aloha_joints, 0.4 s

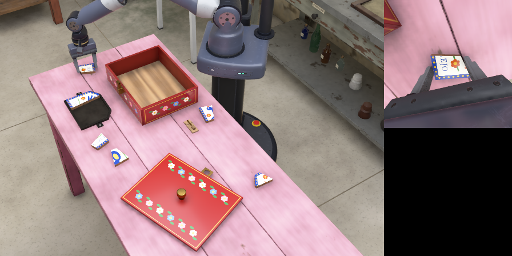R joints 82 72 49 5 62 60, 166 -593 20, 7 5 -100, 59 -81 0, 69. Torso joints 545. Base. Camera 1728 186 1363, -68 -14 -72, -19 98 -1
[1.423, 1.260, 0.847, 0.091, 1.078, 1.049, 0.62, 0.545, 0.000, 0.000, 0.000]

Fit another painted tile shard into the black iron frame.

[1.418, 1.229, 0.876, 0.093, 1.067, 1.030, 0.54, 0.545, 0.000, 0.000, 0.000]
